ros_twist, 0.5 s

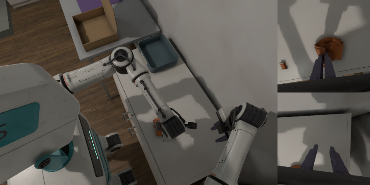R 611 -135 117, 0 0 -100, -20 -98 0, 40. L 434 17 62, 8 31 -95, -26 -91 -32, 6. Base. Camera 280 -148 855, 13 41 -90, 91 -40 -5

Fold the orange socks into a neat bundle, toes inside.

right_twist: {linear: {x: 0.000, y: 0.000, z: 0.000}, angular: {x: 0.00, y: 0.00, z: 0.00}}
right_gripper: {position: 0.040}
left_twist: {linear: {x: -0.011, y: -0.059, z: -0.024}, angular: {x: 0.09, y: 0.00, z: -0.10}}
left_gripper: {position: 0.030}
cmd_vel: {linear: {x: 0.000, y: 0.000}, angular: {z: 0.000}}
